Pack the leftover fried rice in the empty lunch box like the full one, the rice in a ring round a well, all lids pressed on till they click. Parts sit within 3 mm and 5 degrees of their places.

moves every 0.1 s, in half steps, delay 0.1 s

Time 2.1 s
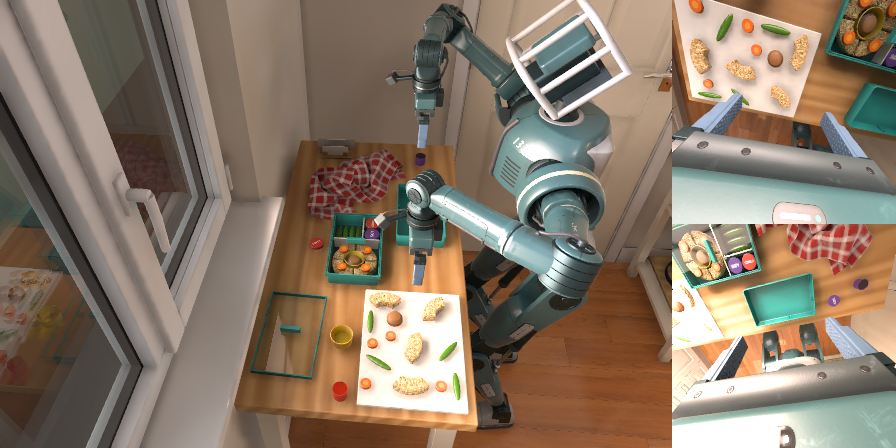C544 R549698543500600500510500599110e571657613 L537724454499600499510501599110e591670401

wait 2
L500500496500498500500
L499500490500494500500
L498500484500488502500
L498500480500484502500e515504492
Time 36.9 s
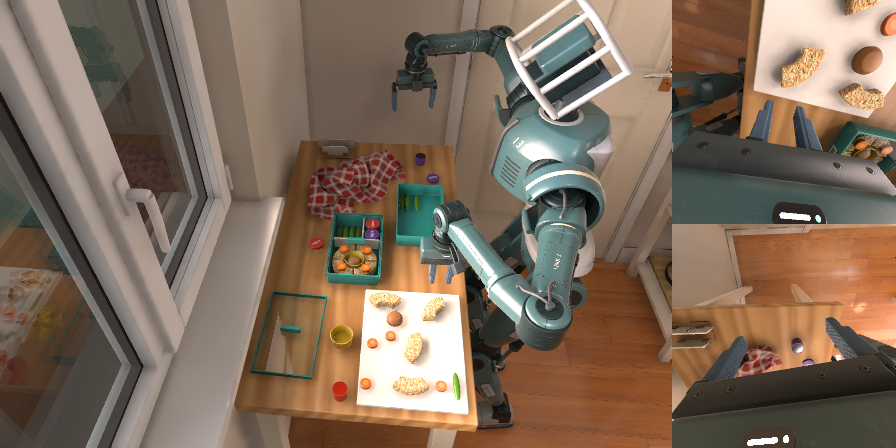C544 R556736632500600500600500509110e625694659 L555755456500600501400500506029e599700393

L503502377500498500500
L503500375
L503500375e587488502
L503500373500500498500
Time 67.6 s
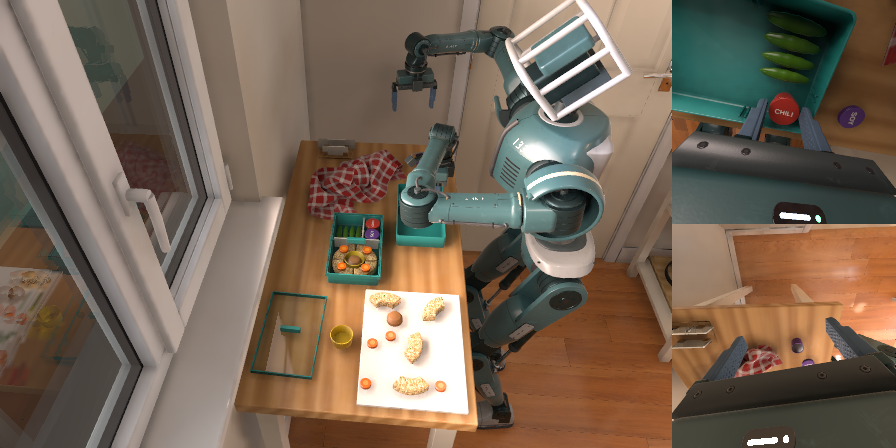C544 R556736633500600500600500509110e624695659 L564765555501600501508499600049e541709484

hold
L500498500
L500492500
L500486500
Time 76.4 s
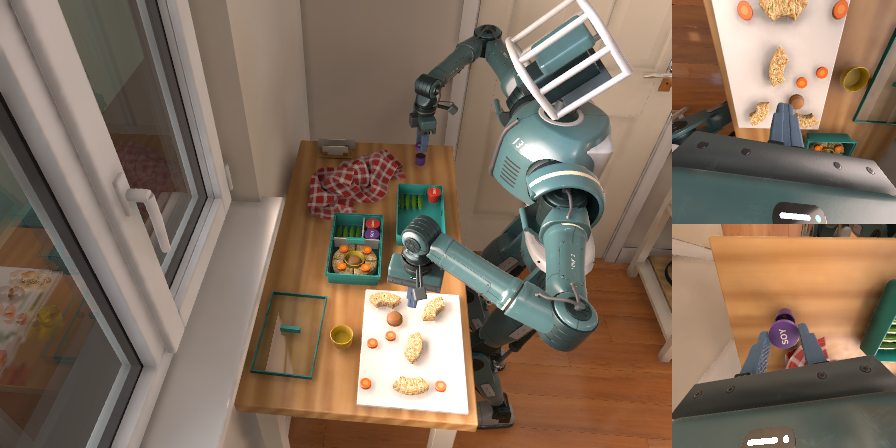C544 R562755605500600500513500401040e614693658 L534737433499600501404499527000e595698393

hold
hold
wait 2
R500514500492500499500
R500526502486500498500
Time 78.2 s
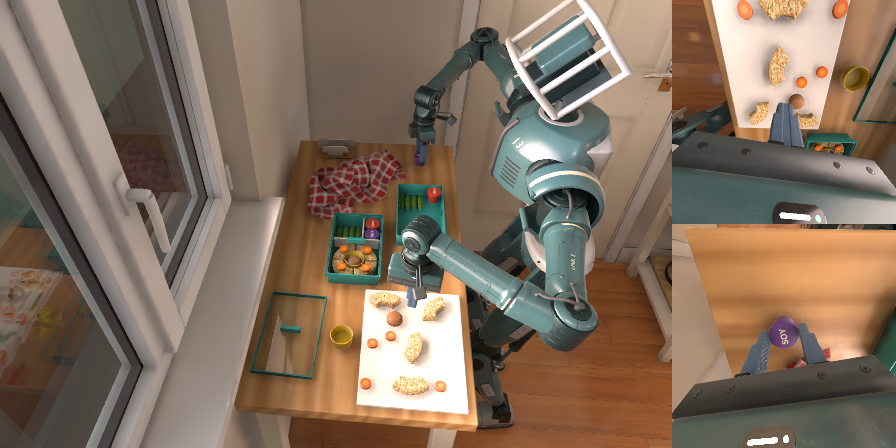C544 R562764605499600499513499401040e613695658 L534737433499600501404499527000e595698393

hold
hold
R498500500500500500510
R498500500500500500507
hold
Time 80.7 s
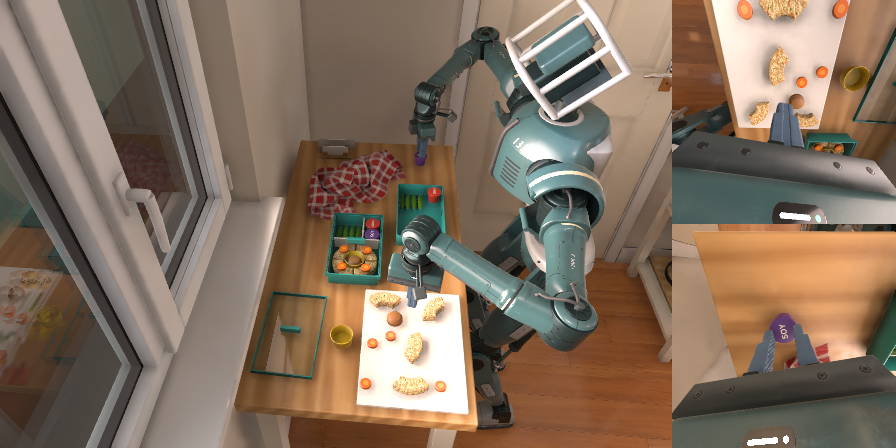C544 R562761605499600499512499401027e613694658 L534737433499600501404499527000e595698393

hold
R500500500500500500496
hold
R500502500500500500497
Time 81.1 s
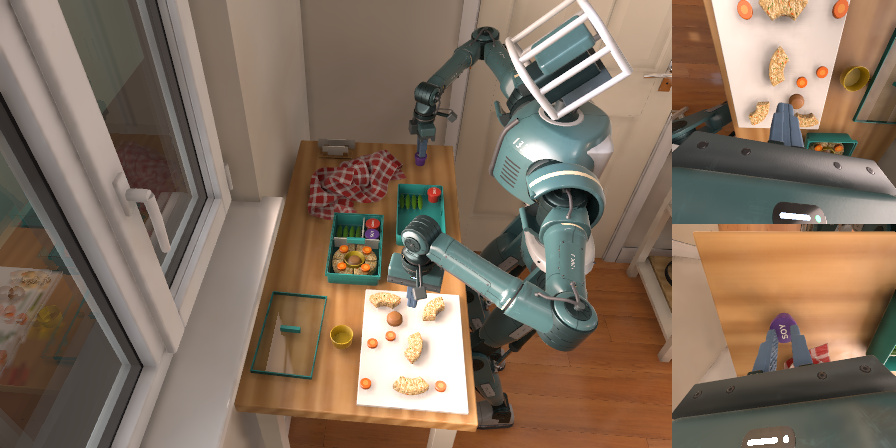C544 R562761605499600499512499401019e613694658 L534737433499600501404499527000e595698393

R500506500
R500510500
R500514500
R500516500e496496498
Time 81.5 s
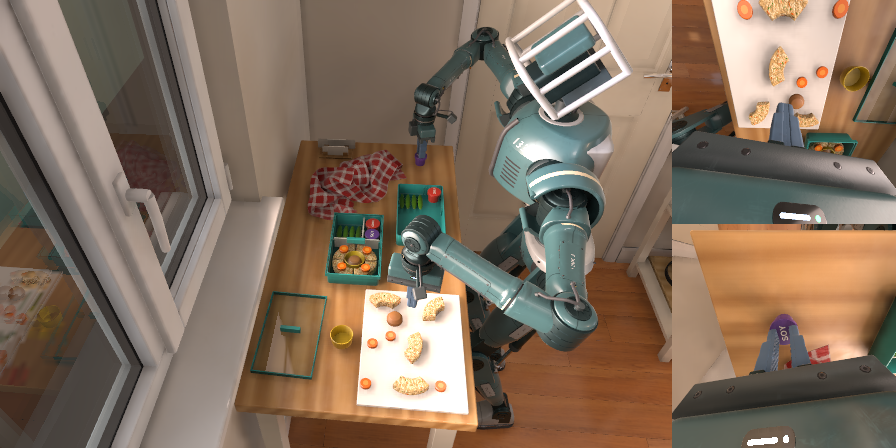C544 R562763605499600499512499401016e613694658 L534737433499600501404499527000e595698393

R500522500
R502526500 L498500500
R502530502500500498500
R502534502
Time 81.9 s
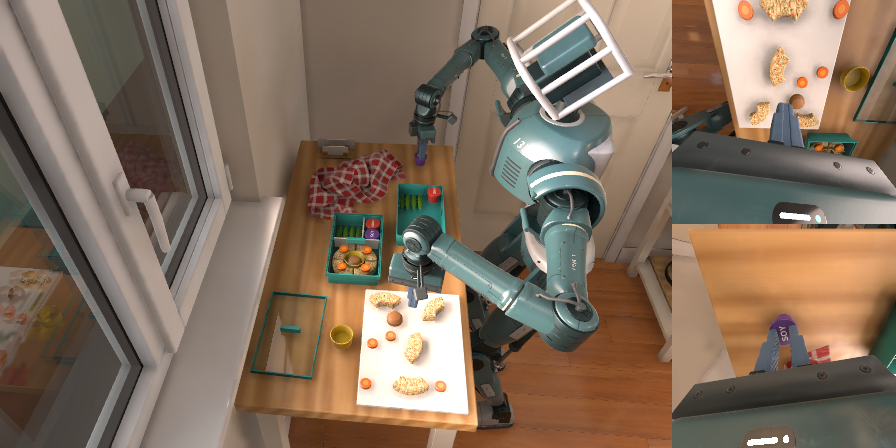C544 R562763605499600500512500401016e613694658 L534737432499600501404498527000e595698393

hold
hold
R502520500
R502506500
R500498500
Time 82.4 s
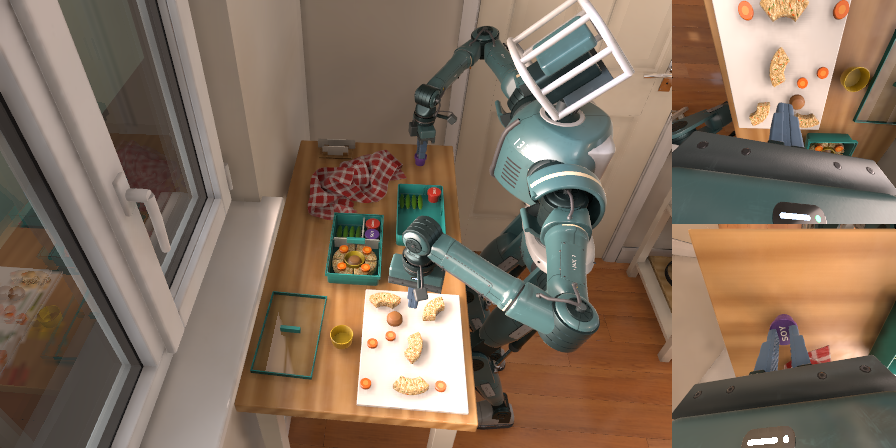C544 R562763605499600500512500401016e612694658 L534738432499600501404499527000e595699393

R500492500500500500532
R500492500
hold
hold
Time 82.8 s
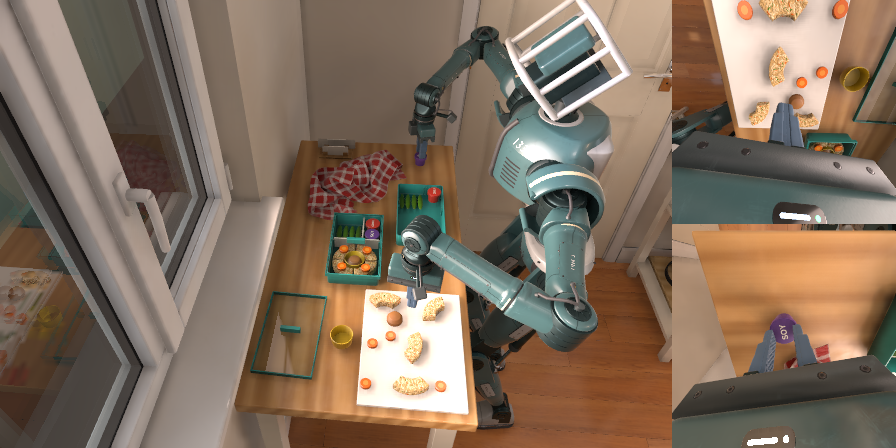C544 R562762605500600500512500401035e613694658 L534737433499600501404499527000e595699393

R500500500
hold
hold
R500510500
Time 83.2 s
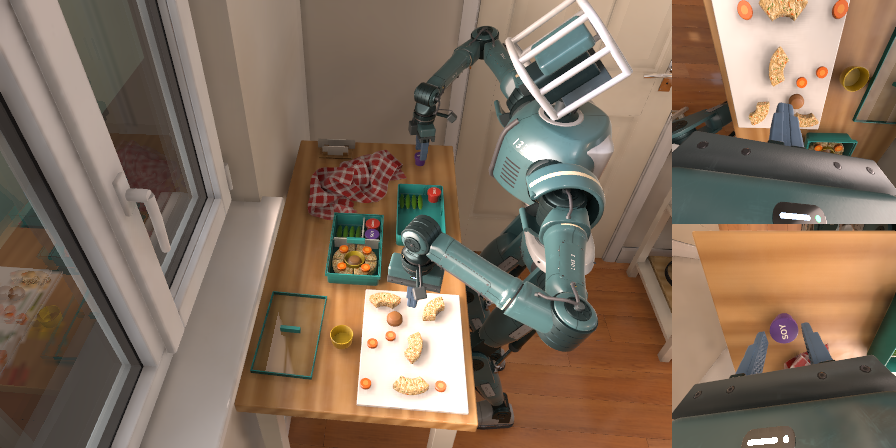C544 R562762605500600500512500401048e613694658 L534737433499600501404499527000e595699393

R502520500
R502516500
R500508500
hold
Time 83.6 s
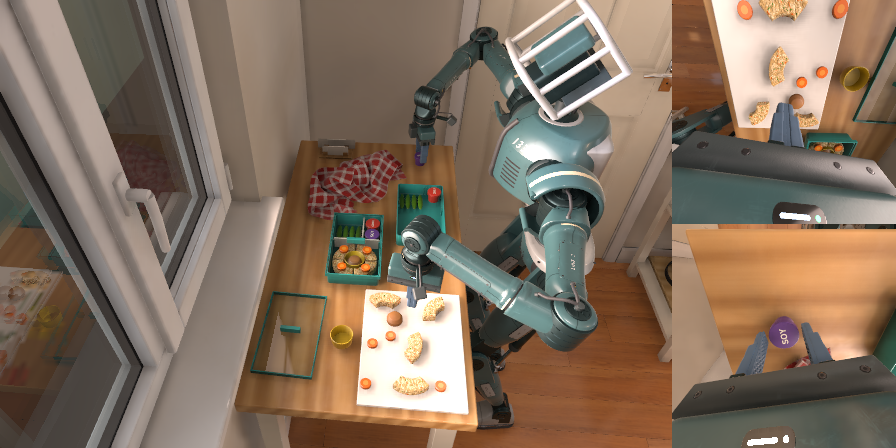C544 R562765605500600500512500401048e612694658 L534737433499600501404499527000e595699393

R500502500500500500496
hold
R500500500500500500496
R500500500500500500496
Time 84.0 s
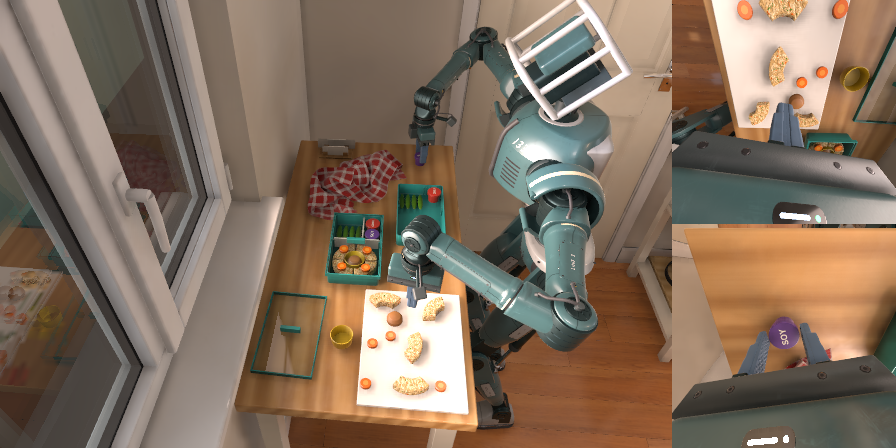C544 R562765605500600500512500401044e612694658 L534737433499600501404499527000e595699393

hold
R500500500500500500496
hold
R500500500500500500496
R500496500500500500505
R500480500
R500460500
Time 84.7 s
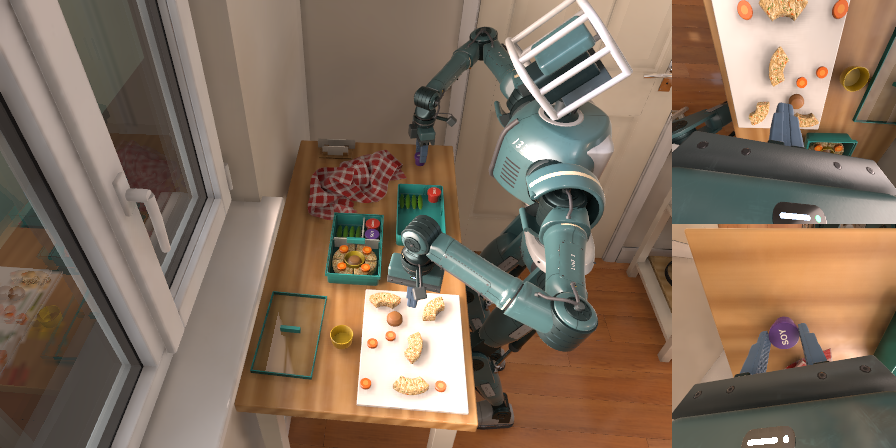C544 R562764605500600500512500401040e613694658 L534737433499600501404499527000e595699393

R500438498500498500500
R499422488500494500500
R499438462500476500500e471468489
R498460432500454500500e441460481
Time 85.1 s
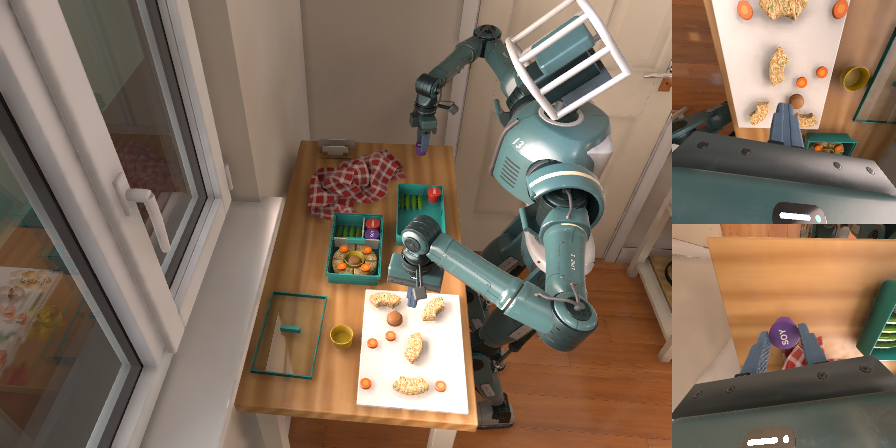C544 R562750603499600499516500401040e611690657 L534737433499600501404499527000e595698393

R497482408500438498500e413458466
R499496393498428498500e400462452
R501502389498424500500e396466440
R501502389498426500500e397472428
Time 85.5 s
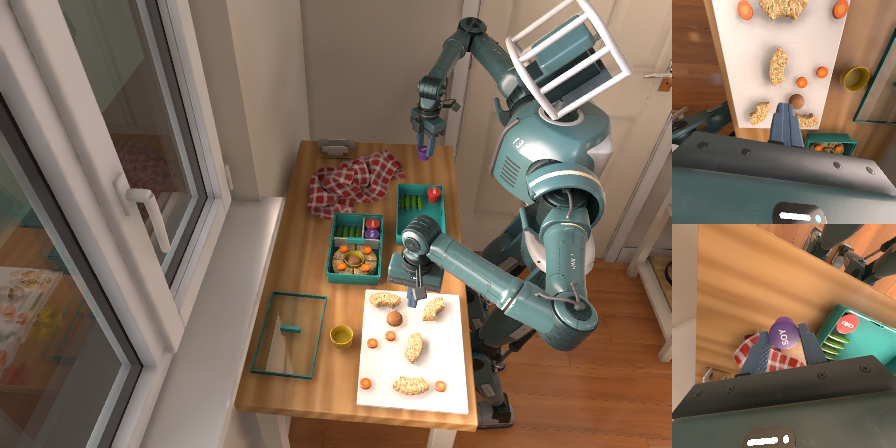C544 R562747582500600500561500421040e590681647 L534737433499600501404499527000e595698393

R501500387498426500500e399480417
R499502391498426500500e411484412
R500508399498432500500
R501514411498440500500
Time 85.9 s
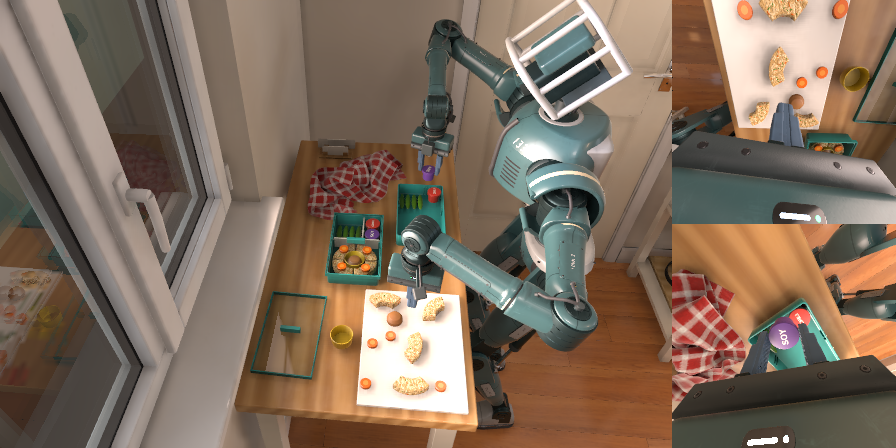C544 R562747561500600500592500460040e574677633 L534737433499600501404499527000e595698393

R500524446498462500500
R499532478498484500500
R499522494
R500508500500500500500
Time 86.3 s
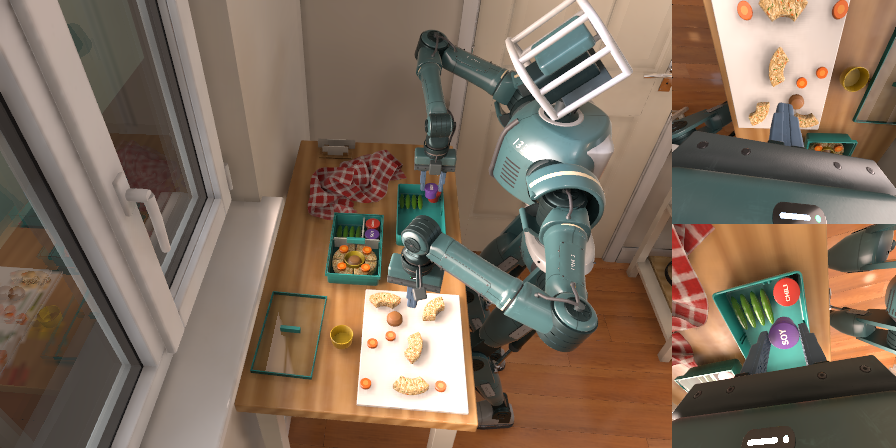C544 R562752548500600499599500490040e564680621 L534737433499600501404499527000e595699393

hold
hold
hold
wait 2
R500514502
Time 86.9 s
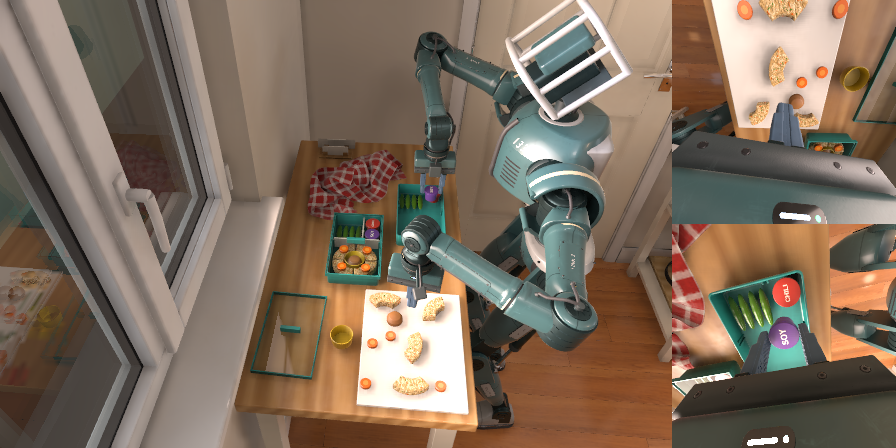C544 R562753548500600500599500489040e564680621 L534737433499600501404499527000e595698393

R500530502
R500540502
R500542500
R500534500
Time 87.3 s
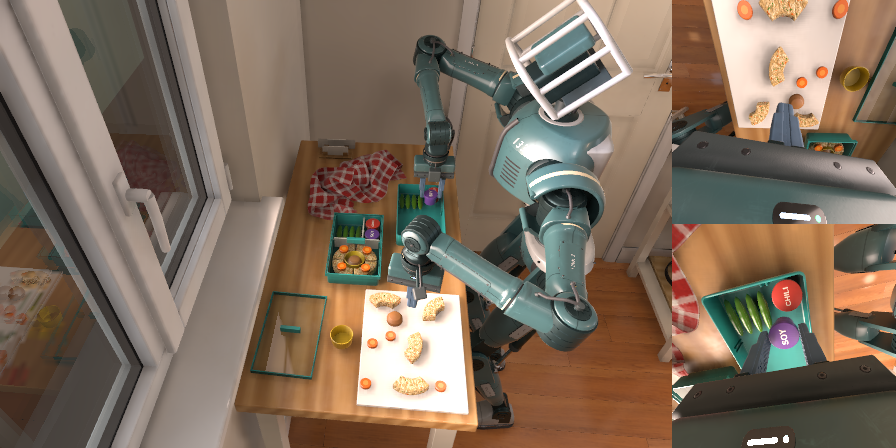C544 R562760549501600500599499489040e562685620 L534737433499600501404499527000e595699393

R500524500500500502500
R500512500
hold
hold
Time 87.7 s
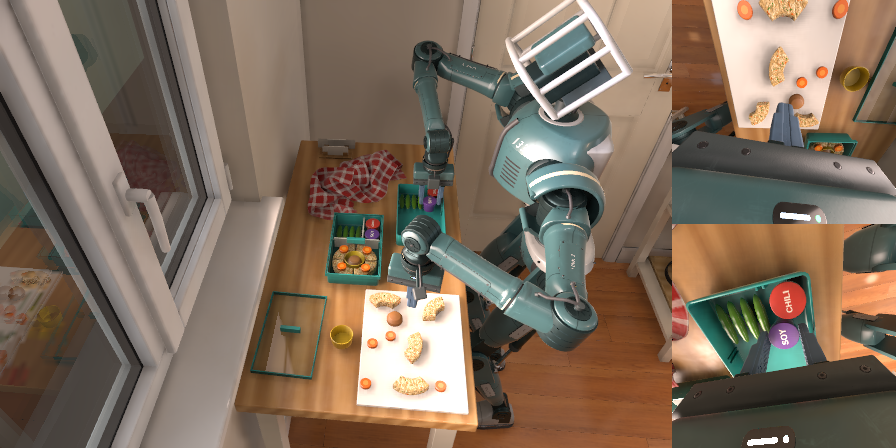C544 R562764549500600500599500489040e561687620 L534737433499600501404499527000e595698393

R500500500500500500510
R500500500500500500506
hold
hold
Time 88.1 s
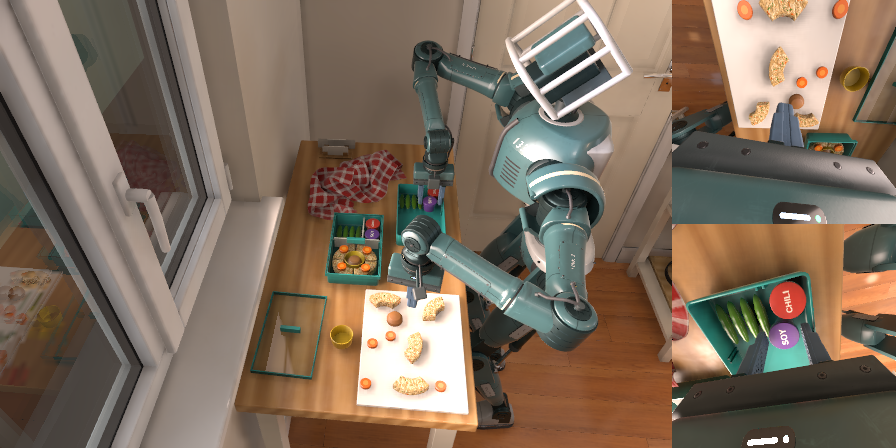C544 R562764549500600500599500489046e561687620 L534737433499600501404499527000e595698393

R500496500
R500488500
R500482500
R500482500e504482500
R494486501500500500460
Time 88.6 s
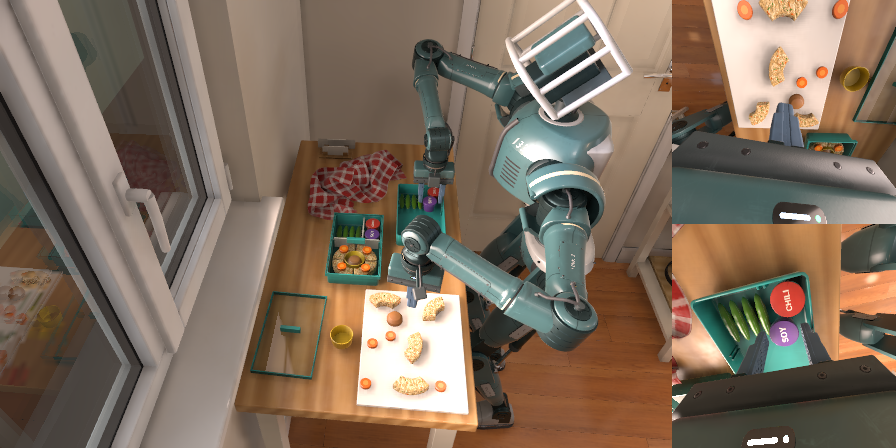C544 R562761549500600500599500489046e562684620 L534737433499600501404499527000e595699393

R482492502500500500460
R472498503500500498460
R466502504
R468506504
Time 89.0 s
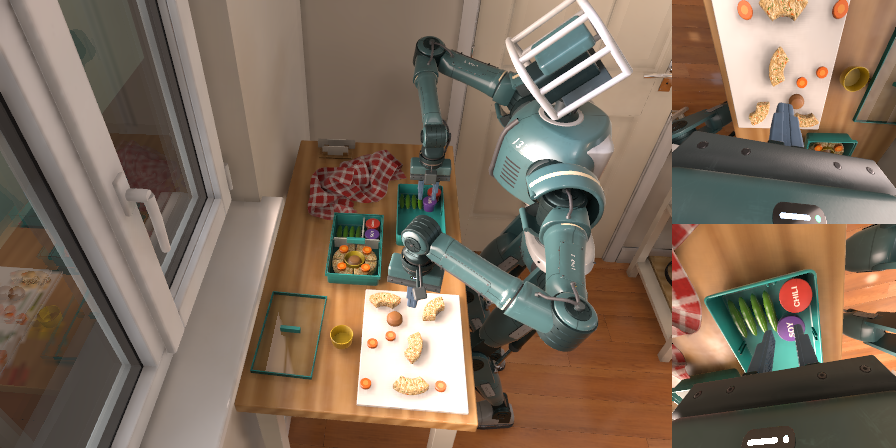C544 R557760549500600499599500489019e562684621 L534737433499600501404499527000e595699393

R478514503
R488520501
R498524500500500502500
R508520499
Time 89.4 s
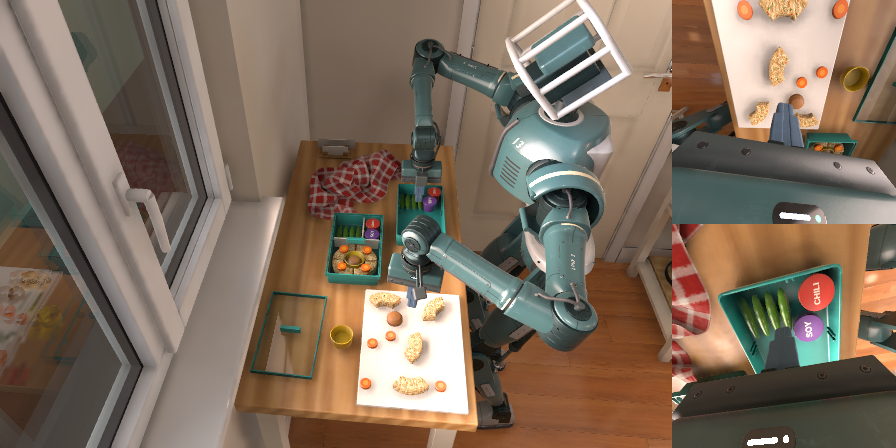C544 R553763550500600500599500489000e562687620 L534737433499600501404499527000e595699393

R518510498
R520502498
R516500498
R510500499
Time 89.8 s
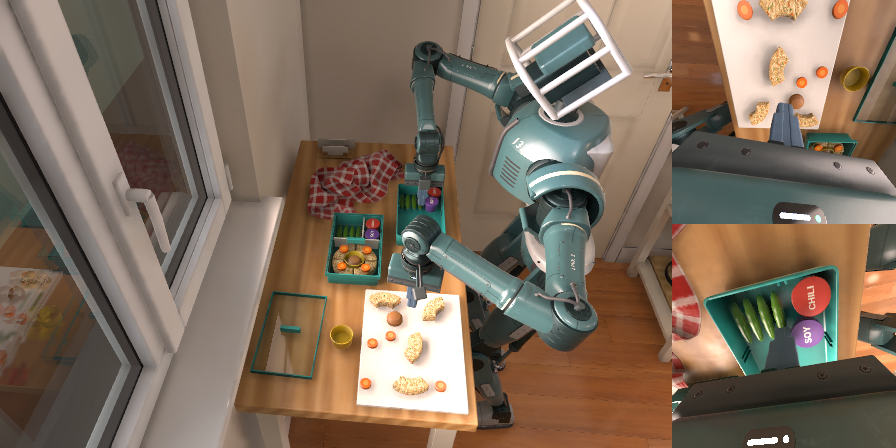C544 R556765549500600500599500489000e562687620 L534737433499600501404499527000e595699393

R506500499
R504500500
hold
hold
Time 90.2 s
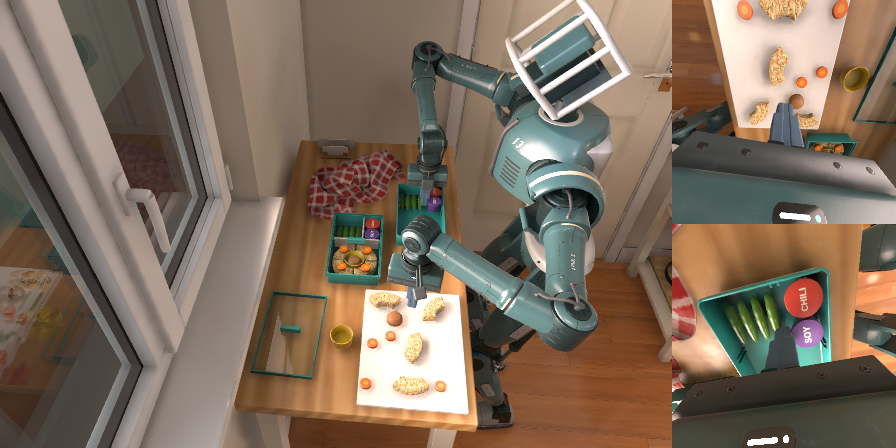C544 R558765549500600500599500489000e561687620 L534737433499600501404499527000e595699393

hold
R498492500
R494482501
R494464501
R498448500
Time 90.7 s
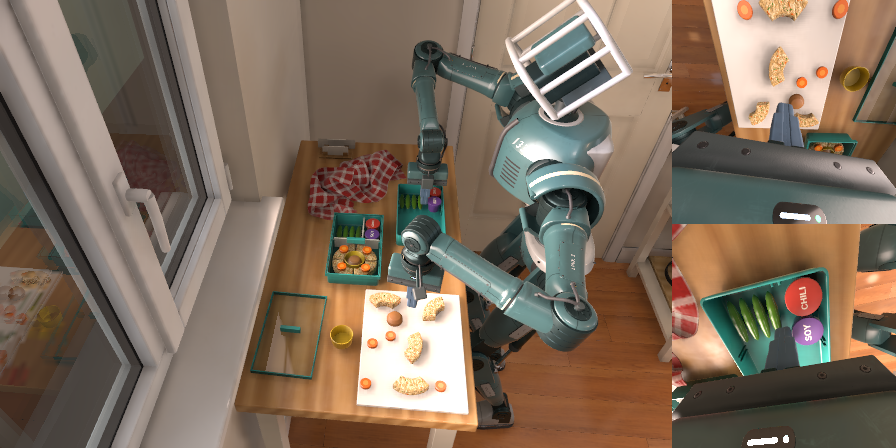C544 R557763549500600500599500489000e562686620 L534737433499600501404499527000e595699393

R498428502500502500500e515458508
R491420509500506500522e522454514
R470442534500520500500
R447470563500536498500
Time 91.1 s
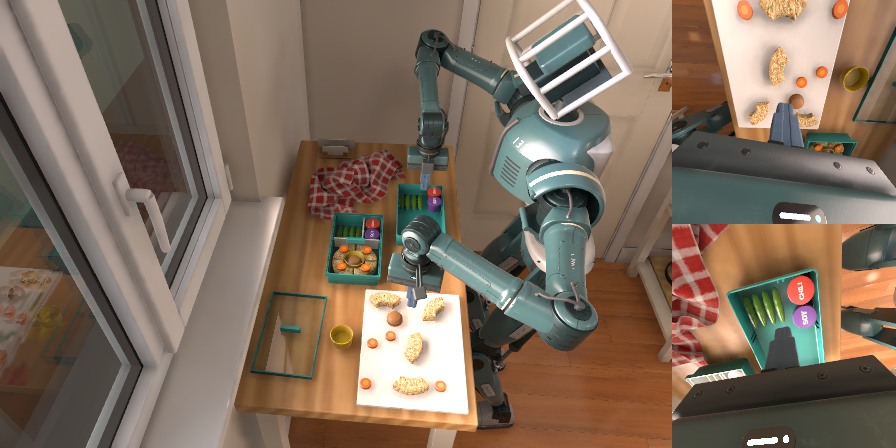C544 R555747551499600500599501485003e567677625 L534737433499600501404499527000e595698393

R428488585500548498500
R419498598500556500500
R417502601502558500500
R417502601502556500500
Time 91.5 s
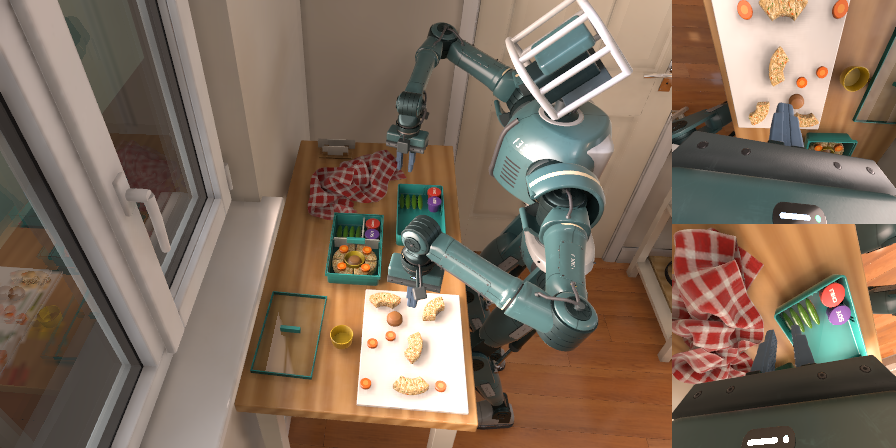C544 R540744570500600499586499449022e576680636 L534737433499600501404499527000e595698393

R419500598502556502500e521506522
R417500599502556502500e511502511
R417500599502556502500e502504504
R417500599502558502500e494508497
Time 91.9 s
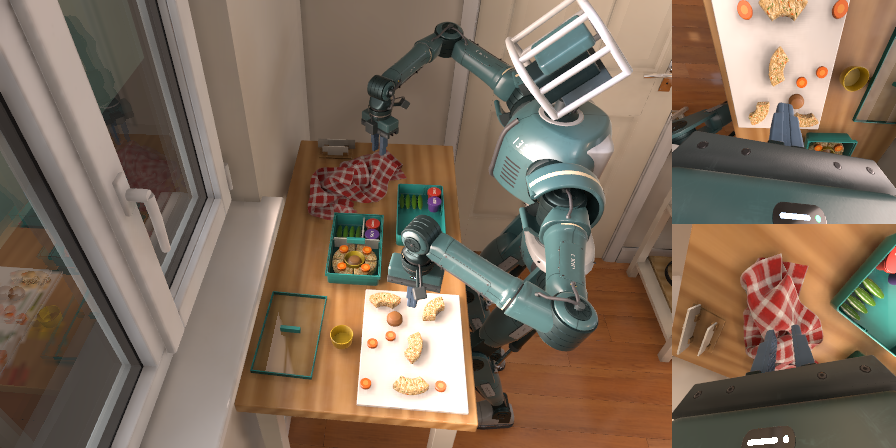C544 R521744592500600499557499418022e578682639 L534737433499600501404499527000e595698393

R419502596502558502500e484508488
R417502597502556502500
R415500597502556502500
R420504590502552502500
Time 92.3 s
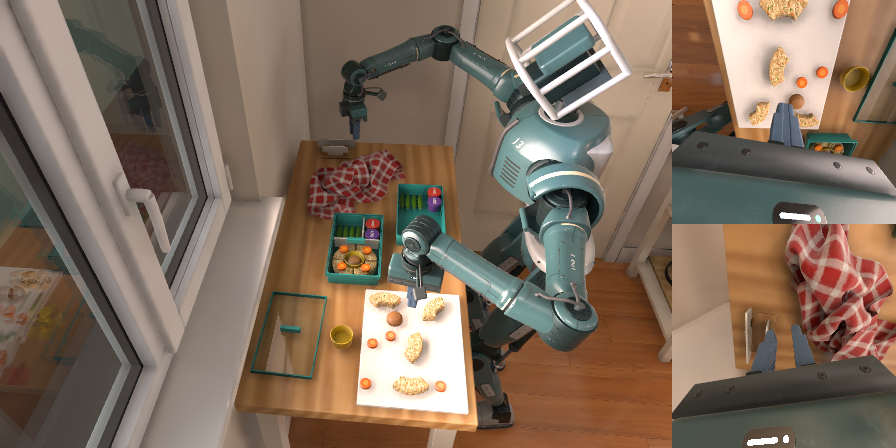C544 R506745611500600500522500402022e575684637 L534737433499600501404499527000e595699393

R440524568502540502500
R463542541502524502500
R482548518500512502500
R493546505
